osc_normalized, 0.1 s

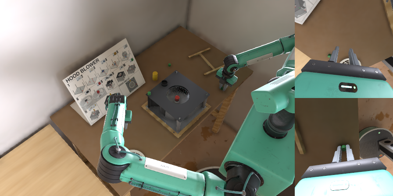R 334 -451 15, 0 0 -100, -98 21 0, 16. L 647 122 94, 0 0 -100, -87 -49 0, 33. Base. Camera 171 607 1277, 32 -48 -81, -84 -55 0

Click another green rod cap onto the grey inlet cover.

[0.000, 0.000, 0.000, 0.000, 0.000, 0.000, 0.99, 0.015, 0.144, -0.051, 0.000, 0.000, 0.000, 0.32, 0.000, 0.000, 0.000]
